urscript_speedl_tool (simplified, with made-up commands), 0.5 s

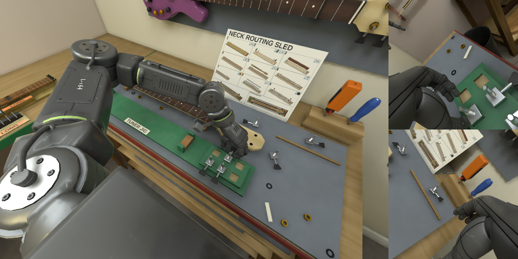R 489 358 116, 0 100 0, 18 0 98, 81, tips 13 -10 103, 18 89 104, 3 90 105, -11 90 102, -24 88 86. L 121 446 255, 1 100 1, -82 1 58, 32, tips 13 -17 104, 20 -61 105, 6 -62 106, -8 -34 55, -18 -33 49. Base. Head 33 52. Camera 540, 0 79 61, 100 0 0

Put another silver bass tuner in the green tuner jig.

right: speedl(in_tool([0.000, 0.000, -0.069, 0.00, 0.00, 0.00]), a=5)
right: rq_move(0)
right: set_thumb([0.000, 0.000, 0.000])
right: set_index([0.000, 0.000, 0.000])
right: set_middle([0.000, 0.000, 0.000])
right: set_ring([0.000, 0.000, 0.000])
right: set_little([0.000, 0.000, 0.000])
left: speedl(in_tool([-0.001, -0.001, -0.069, 0.00, 0.00, 0.00]), a=5)
left: rq_move(153)
left: set_thumb([0.000, 0.000, 0.000])
left: set_index([0.000, 0.000, 0.000])
left: set_middle([0.000, 0.000, 0.000])
left: set_ring([0.000, 0.000, 0.000])
left: set_little([0.000, 0.000, 0.000])
set_base([0.000, 0.000, 0.000])
set_head([0.00, 0.00])
